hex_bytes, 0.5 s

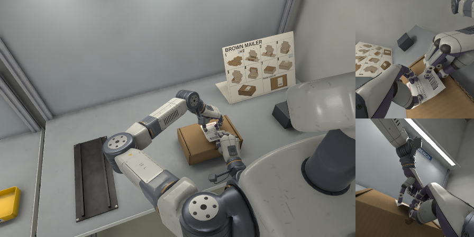R 128 770 591, -25 51 83, 0 -85 52, 6, tips 15 31 124, 16 61 125, 6 44 71, -10 41 65, -22 40 58. L 110 777 651, 0 100 0, -95 0 -31, 37, tips 15 -21 124, 23 -73 125, 7 -73 125, -10 -41 66, -21 -39 60. Base. Camera 868, -4 74 68, 100 5 0

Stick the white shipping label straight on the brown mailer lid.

7E87856D0800800800E967F480B8048008008008017FD82880080180D80C7FD80F800800800800800800A5380080080080D7FD804800800800800800800800800800800800800
